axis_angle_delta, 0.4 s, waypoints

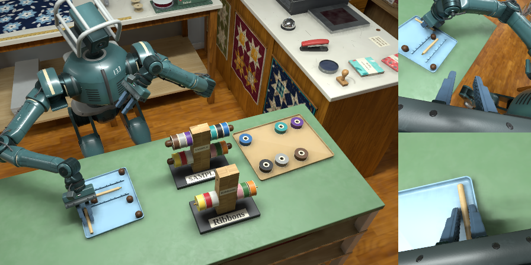R 602 -265 20, 58 -3 -81, -6 -100 -1, 17. L 340 2 250, 7 -73 -68, -96 -22 14, 32. Base. Camera 1407 -222 1219, -61 32 -73, 47 88 -1

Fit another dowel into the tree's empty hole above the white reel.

right position: 0.0 0.0 0.0; rotation: -0.01 0.99 -0.11 0.4; gripper: 0.0
left position: 0.1 0.0 0.0
base: 0.0 0.0 0.0
